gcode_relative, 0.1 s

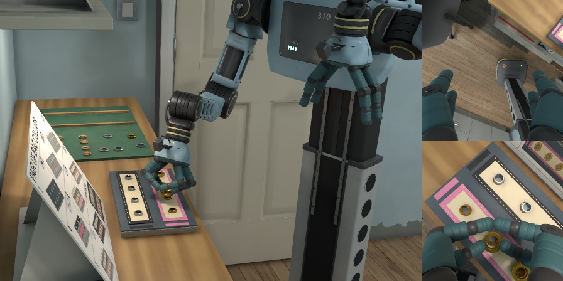R 501 -114 903, 41 12 -90, 28 -96 0, 0, tips 19 -5 109, 19 8 109, -19 17 110, -19 -17 109. L 431 290 1209, 0 0 -100, 0 -100 0, 112, tips 19 66 131, 19 -66 131, -19 -66 131, -19 66 131. Base. Camera 1326 813 1494, -68 -65 -34, -70 71 5

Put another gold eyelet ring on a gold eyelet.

T1 G91 G1 X0.0 Y0.0 Z-2.0 A0.0 B0.0 C0.0 S0.1
